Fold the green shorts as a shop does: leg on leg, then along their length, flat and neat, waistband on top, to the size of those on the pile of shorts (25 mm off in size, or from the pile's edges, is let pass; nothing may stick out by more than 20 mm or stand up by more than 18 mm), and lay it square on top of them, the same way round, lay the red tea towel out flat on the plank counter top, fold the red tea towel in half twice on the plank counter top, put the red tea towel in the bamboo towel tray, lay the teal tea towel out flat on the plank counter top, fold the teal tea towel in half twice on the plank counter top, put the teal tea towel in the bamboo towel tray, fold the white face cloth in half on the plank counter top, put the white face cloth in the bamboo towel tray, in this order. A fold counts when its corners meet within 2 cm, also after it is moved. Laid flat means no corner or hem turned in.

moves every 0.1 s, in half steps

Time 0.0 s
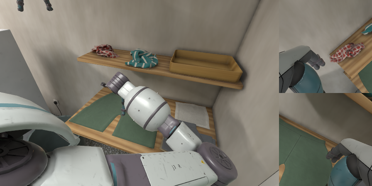C535 R490630402500600500552500586119t521486652i530630654m506630655e555604300 L363510456501600499448500415119t521513652i530370654m506370654e269514379

hold
E491500
E467500
E433500
E399500
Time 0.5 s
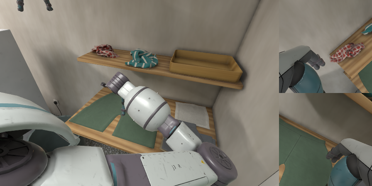C535 R490630402500600500552500586119t521486652i530630654m506630655e555604300 L363510456501600499448500415119t521513652i530370654m506370654e269514379

E374499
E362499
E366499
E385500
E418500
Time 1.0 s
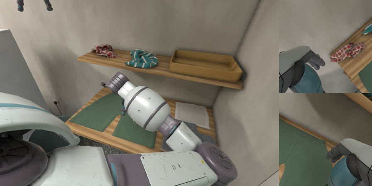C535 R490630402500600500552500586119t521486652i530630654m506630655e555604300 L363510456501600499448500415119t521513652i530370654m506370654e269514379

hold
hold
hold
hold
hold
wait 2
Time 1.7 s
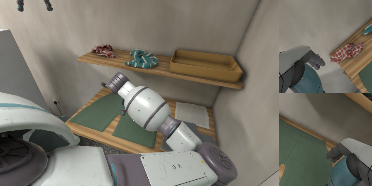C535 R490630402500600500552500586119t521486652i530630654m506630655e555604300 L363510456501600499448500415119t521514652i530370654m506370654e269514379

R500500500500498500500m500499500 L504514495503502500500t500499500i500501500m500501500
R498500499500494500500t500501501i500499501m500498500 L509532489503506500500m500502500
R497502497500490500500t500503501i500498501m500499500 L514552483504510501500t500495501i500503501m500503500
R496502499500488500500t500501500i500499500m500499500 L518564478506512499500t500497501i500503501m500501500
R494502498500486500500t500503501i500499501 L520578475508514499500t500497501
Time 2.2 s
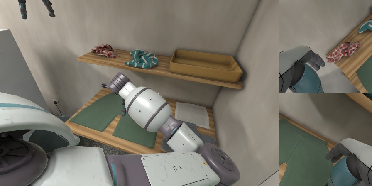C535 R489630402500600500547500589119t521489653i530627654m506629654e556603298 L366519453501600503443503418117t522510653i530373654m506372654e267525381

R491502498500484500500t500508502i500494501m500496500 L521586474508516499500t500497500i500502500m500502500
R491504498500484500500t500502501i500497501m500497500 L524590473508518499500t500497500i500503500m500505500
R491506498500484500500t500504501i500499500m500499500 L526590475508518499500t500497500i500504500m500505500
R491506495499482502500t500510502i500499501m500498501 L524590476508518499500t500497500i500504500m500505500
R490506497500482503500t500500499i500504499m500497500 L526588477508518499500t500495501i500501500m500501500e518620507
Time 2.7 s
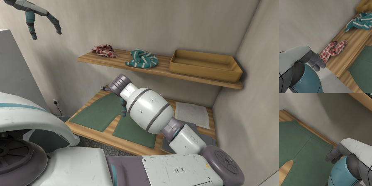C535 R487631401500600500533500594107t521496655i530621656m506626655e557602296 L372542447503599512431510428106t522505653i530379655m506378654e269558387

R487506497502484501500t500498499i500502499m500496500 L525588479508518499500t500487501i500506501m500503500
R487508497500484500500t500497498i500501498m500496499 L525586479509518502500t500498500i500502500m500503500
R485510496500482500500i500499499m500497500 L525586482510518500500t500499499i500503499m500505500
R487508497500482500500t500502500i500498499m500497500 L525584484508518499500t500501499i500501499m500505500
R485510496499484502500t500504500i500498500 L524586486508516499500t500498500i500504500m500505500
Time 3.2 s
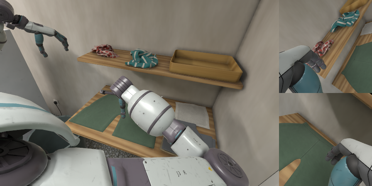C535 R484633400500600500518500598104t522496653i530621655m506620654e558602293 L379564442506598520421517441095t522499653i530384654m506383654e274587384

R485508496499484502500t500509501i500495501m500496500 L524584486510516500500t500496500m500502500
R485510496500482500500t500502500i500497500m500497500e506492492 L524584486509520502500t500488501i500508501m500504500
R485508496500478500500t500502500i500498500m500499500e508490493 L524582489510524503500t500498500i500502500m500503500
R483508496502476501500t500509500i500494500m500497500e506492492 L523582493512526504500t500499500i500503500m500505500
R480514496500474503500t500501500i500499500 L523584493512528507500t500498500m500502500
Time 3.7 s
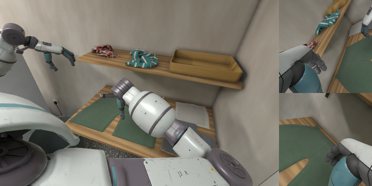C535 R479636399500600500500500600092t522504654i530615655m506616654e559601292 L386586439509596527411520459083t522492654i530390655m506389654e278607374

R480512496500472503500t500501500i500497500m500495500 L525582494512528507500t500488500i500507500m500504500
R478514495500472500500t500502500m500498500 L524582496512530507500t499500500i500501500
R477514494500474500500t500512500i500493500m500497500 L524582499512530507500t500501499i500502499m500505500
R474516494500474500500t500500499i500499500 L523580500512528507500t500498500i500501500m500502500
R474518497499472502500t500500499i500497500m500495500 L524580502512528507500t501487499i500507500m500503500
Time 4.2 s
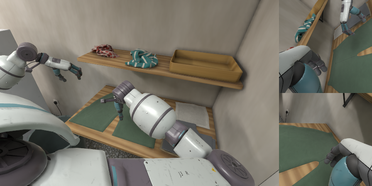C535 R473639398501600500475500597079t522511654i530610655m506611654e560600291 L392607439511593536402517486073t521488653i530394655m506394654e279616365

R471518497499472502500t500500499i500497500m500495500 L524578502514530508500t500499500i500502500e505518484
R470516499500474503500t500503500m500495500 L525576504514530508500t500501500m500501500e506514489
R468518498502474501500t500504500i500496500m500495500 L523574506512528507500t500497500i500503500m500503500e505510494
R469518500500472500500t500504501i500496500m500495500 L525570507511526506500t499500500i500502500m500501500e506506499
R466520501500470500500t500505500i500496500m500495500 L525568510509524508500t500498500i500504500m500504500e511508506
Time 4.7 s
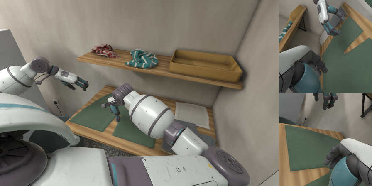C535 R466643397500600500455500589072t522512653i530606655m506604654e559601294 L398625440514589543401510510063t522481653i530399655m506397654e281619363

R465518502499470502500i500496500m500496500 L529566521508518506500i500504500m500505500
R462520503499470502500t500503500i500496500m500495500 L533564532505512504500t500497500i500505500
R458520507499468502500t500504500i500496500m500496500 L537562543503510503500i500504500m500505500
R455522508500468500500i500495500m500495500 L540560553503508503500t500496500i500503500m500502500
R450522508502468501500t500504500i500495500m500496500 L544558564505508504500t500489498i500508499m500504499e556528542
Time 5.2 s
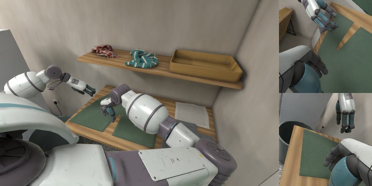C535 R455649399500600500429500571058t522519653i529598655m506596655e555602303 L408644449516588546403505525054t522479653i530405655m506404655e288623370

R450520508502468501500t500504500i500495500m500496500e479502545 L544556569503508505500t500499500i500503500m500502500e563528546
R452520508499470502500i500495500m500497500 L543548568502508504500t500501500m500501500e563524543
R458516510499474502500t500504500i500495500m500497500 L538540564503508503500t500497500i500503500m500502500e557518538
R465516508499480502500t500501500i500498500m500499500 L529532549503506503500t500500501i500501500m500501500
R475510506500486500500t500509499i500494499m500497499 L521522535t500501500
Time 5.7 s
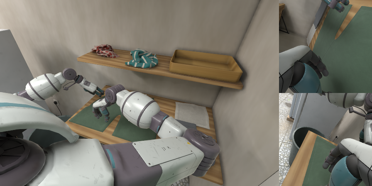C535 R443654401500600500414500551047t522524653i529591655m506591654e549603313 L418656466516587547405500532044t522473653i529411654m506407654e303628380

R486502501t499501500i500499500m500499500 L511508519503502500500t500495499i500503499m500503499
Rt500504500i500497500m500498500 Lt500500499i500499500m500503500
Rt500498500i500502500m500501500 Lt500501500
Rt500498500
R499502502 L502500501
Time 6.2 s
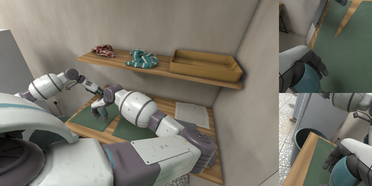C535 R442654401500600500413500549042t522527653i529589655m506590654e548603315 L420657468516586547406500533044t521474653i529410654m506409654e305629382

R488502506500498500500 L505502509
R474504510500494500500 L512504517t500499500i500501500
R455504515500492500500 L517508529t500497500i500502500
R441508519500492500500 L524510540501500498500t500500501i500501500m499501500
R430510523500490500500 L534512548t500499500i500501500
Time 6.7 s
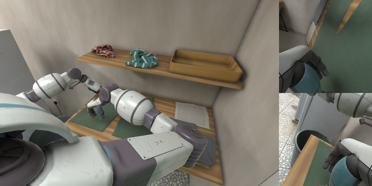C535 R433656404500600500411500545045t521525653i529590654m506591654e543605322 L423659474517586548406500533042t521473653i529411654m506410654e310630385

R423512525500486500500m500499500 L537512553504500498500t500495500i500504500m500502500
R419512527502486501500e443508562 L542512557t500499500i501500500m500501500
R417514526502488501500 L542514557t500501500i500499500
R417516526500490500500 L544512556503498500500i500498500
R417518526500492500500 L546514558
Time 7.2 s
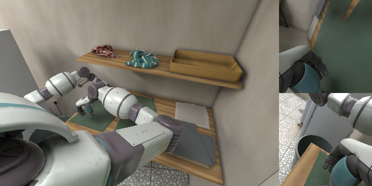C535 R412659411500600499406500534044t521525653i529590654m506590654e527608337 L434662488517585549406500533041t521473653i530411654m506411654e325631394

R417518526 L549512560
R421520524 L549512560
R428520522 L548512555
R437518521e448508530 L545510546
R451514517 L537506537
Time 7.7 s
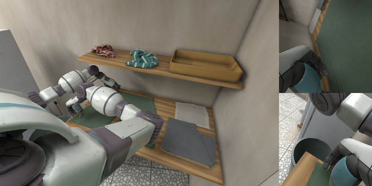C535 R393664417500600499406500533044t521525653i529590654m506590654e511612347 L447665503517585550406500533041t521473653i530411654m506411654e343629402

R466510511 L527506527
R482506503 L513502516
hold
hold
hold
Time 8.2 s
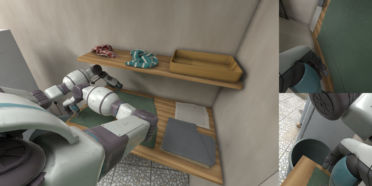C535 R388666419500600499406500533044t521525653i529590654m506590654e507612349 L451666506517585550405500533041t521473653i530411654m506411654e348628405

R500504500 L500504500
R500508500 L502508501498502499500
R500512500502500501500 L503512503
R500516500 L503512503497502497500
R501520498 L504516501497502497500
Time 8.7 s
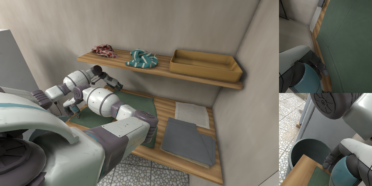C535 R388668419499600500406499533044t521525653i529590654m506590654e506614348 L451668507519585549406501534041t521473653i530411654m506411654e349628405

R500520500 L503518503497502497500
R500518500 L505518504497502497500
R498518499500500503500 L505516504497502497500
R500514500 L504514501
R500510500 L503510500498500499500
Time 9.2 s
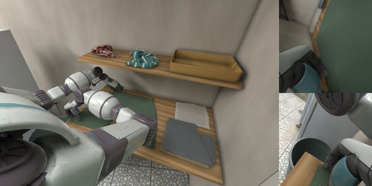C535 R388673418498600500406498533044t521525653i529590654m506590654e506616347 L452672507521586546407504535041t521473653i530411654m506411654e352628405

R500504500 L500504500
hold
hold
hold
R500504500 L500504500
R500506500 L500508500
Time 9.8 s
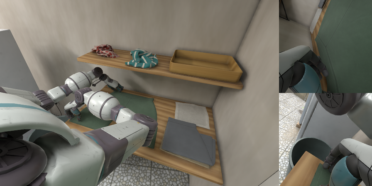C535 R388674418498600500406498533044t521525653i529590654m506590654e506617347 L452673507521586546406505535041t521473653i530411654m506411654e352628405

R500506500
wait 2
Rt500501500
hold
R500504500 L500504500
R500508500 L500508500
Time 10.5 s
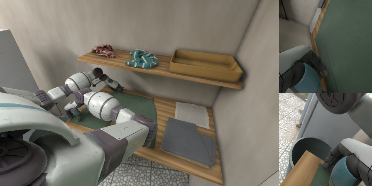C535 R388675418498600500406498533044t521526653i529590654m506590654e506617346 L452674507521586546406505535041t521473653i530411654m506411654e353628404

hold
hold
hold
L499504502
L500506500
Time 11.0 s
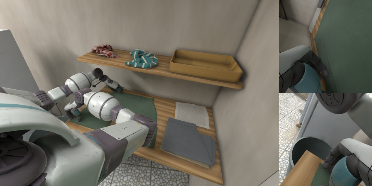C535 R388675418499600500406499533044t521526653i529590654m506590654e505617347 L452675507521586546406504535041t521473653i530411654m506411654e353629404

L500506500
Rt500501501
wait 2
R503506500t500503500i500499500 L502502501t500498500i500501500m500501500
Rt500505499i500498500 L504502501t500496500i500502500
R506508499t501514497i500492499m500497500 L506502499t501487498i500508499m500504500
